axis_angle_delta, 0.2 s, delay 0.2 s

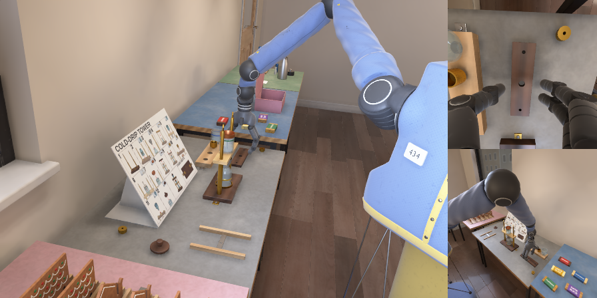R 189 -851 58, 0 1 -100, -73 69 1, 66, tips 0 -45 176, 15 44 178, -15 44 178. Base. Camera 1035 493 744, -45 -80 -40, -88 47 6

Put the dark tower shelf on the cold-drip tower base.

position: 0.1 -0.1 0.0; rotation: -0.93 0.08 -0.35 0.3; gripper: 6.7; thumb: 0.0 -0.1 0.0; index: 0.0 0.0 0.0; middle: 0.0 0.0 0.0
base: 0.0 0.0 0.0
